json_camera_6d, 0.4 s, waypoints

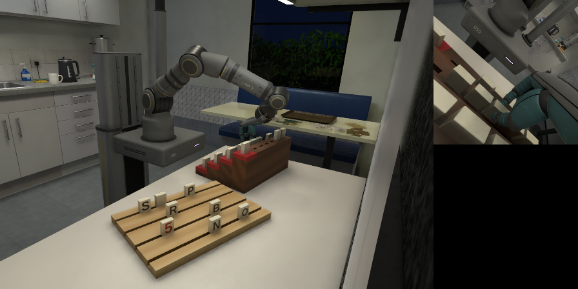R 113 -7 1059, -5 93 36, -74 -28 62, 3, tips 13 28 104, 13 51 106, 5 36 57. Base. Camera 1274, 4 -95 -32
{"arm": {"position": [0.113, -0.007, 1.059], "rotation": [-0.673, 0.231, -0.702, -0.737, -0.279, 0.615], "gripper": 0.003, "thumb": [0.013, 0.028, 0.104], "index": [0.013, 0.051, 0.106], "middle": [0.005, 0.036, 0.057]}, "base": [0.000, 0.000, 0.000]}

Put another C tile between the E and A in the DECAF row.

{"arm": {"position": [0.113, -0.007, 1.059], "rotation": [-0.674, 0.231, -0.702, -0.737, -0.279, 0.615], "gripper": 0.006, "thumb": [0.013, 0.025, 0.105], "index": [0.013, 0.053, 0.106], "middle": [0.005, 0.036, 0.056]}, "base": [0.000, 0.000, 0.000]}
